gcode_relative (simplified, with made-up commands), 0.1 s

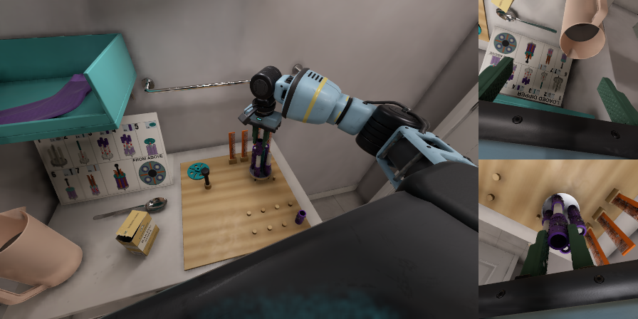R 533 -284 222, 1 0 -100, 81 59 0, 25. L 355 348 431, 42 0 -91, 0 100 0, 110. Base. Camera 90 -30 642, 65 -26 -71, -37 -93 0

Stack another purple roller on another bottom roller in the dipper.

T1 G91 G1 X0.0 Y0.0 Z0.0 A0.0 B0.0 C0.0 S20.5
